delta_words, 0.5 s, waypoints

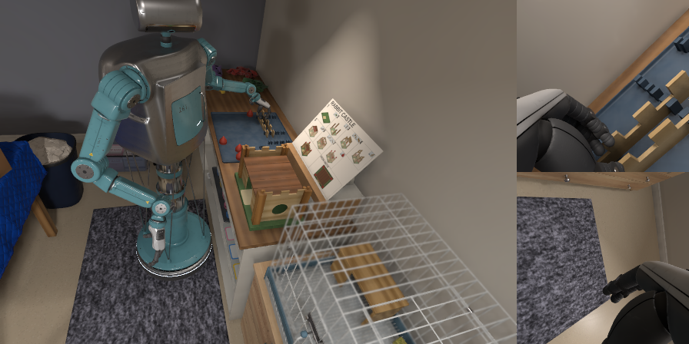R -299 1042 641, -56 83 4, 46 35 -81, 96, tips 15 -12 123, 21 106 124, 4 106 125. L 170 898 1601, 7 100 1, -97 7 -24, 20, tips 15 -30 124, 21 -64 125, 4 -64 125. Base. Camera 1774, 10 65 75, 99 -15 0

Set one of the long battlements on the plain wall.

Rt500500500m500500500 L right 1 down 34 near 2 tipaway 1 ccw 1 open 1i500500500m500500500 B500500500
